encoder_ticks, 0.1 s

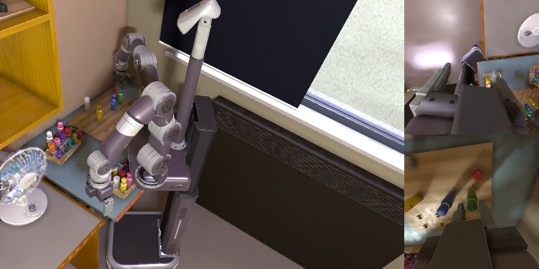R joints 71 47 28 71 0 33 -41, 210 -622 124, 0 0 -100, -50 -87 0, 35. L joints 37 -9 16 131 0 42 -2, 251 331 355, 1 1 -100, 59 -81 0, 94. Torso joints 839. Base. Camera 191 1021 1426, -24 -69 -69, -97 12 21
2854,2586,2371,2856,2045,2424,1587,35,2472,1940,2228,3537,2053,2526,2029,94,839,0,0,2048

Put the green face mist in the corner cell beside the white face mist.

2855,2598,2372,2848,2045,2417,1586,35,2472,1940,2228,3537,2053,2526,2029,94,840,0,0,2048
